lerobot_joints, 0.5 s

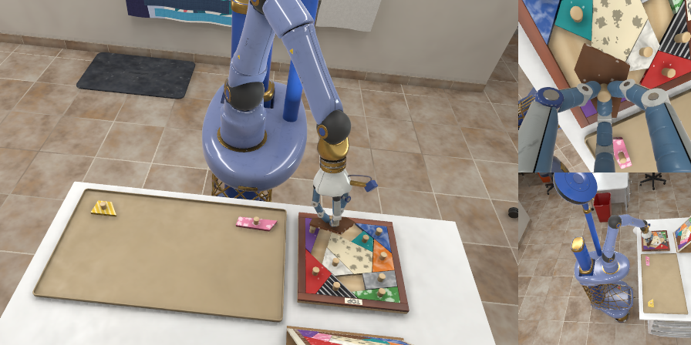R joints -27 11 11 122 -6 30 92, 408 259 997, 24 17 -96, 64 -77 3, 8, tips 0 -14 145, 11 6 146, -9 5 146. Torso joints 546. Base. Camera 1047 68 1788, -70 0 -72, -8 99 7
{"j1.pos": -27.3, "j2.pos": 10.9, "j3.pos": 10.7, "j4.pos": 122.1, "j5.pos": -5.8, "j6.pos": 30.3, "j7.pos": 92.3, "grip.pos": 6, "thumb_x.pos": 0.0, "thumb_y.pos": -13.7, "thumb_z.pos": 145.5, "index_x.pos": 10.9, "index_y.pos": 6.0, "index_z.pos": 145.8, "middle_x.pos": -8.9, "middle_y.pos": 5.2, "middle_z.pos": 146.1, "t1.pos": 546.1, "forward.pos": 0.0, "left.pos": 0.0, "turn_left.pos": 0.0}

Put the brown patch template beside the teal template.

{"j1.pos": -33.5, "j2.pos": 24.4, "j3.pos": 11.9, "j4.pos": 106.3, "j5.pos": -6.5, "j6.pos": 49.6, "j7.pos": 98.9, "grip.pos": 0, "thumb_x.pos": 0.0, "thumb_y.pos": -2.6, "thumb_z.pos": 139.5, "index_x.pos": -3.3, "index_y.pos": -2.1, "index_z.pos": 137.4, "middle_x.pos": 6.1, "middle_y.pos": -3.4, "middle_z.pos": 136.6, "t1.pos": 546.2, "forward.pos": 0.2, "left.pos": 0.2, "turn_left.pos": 0.0}
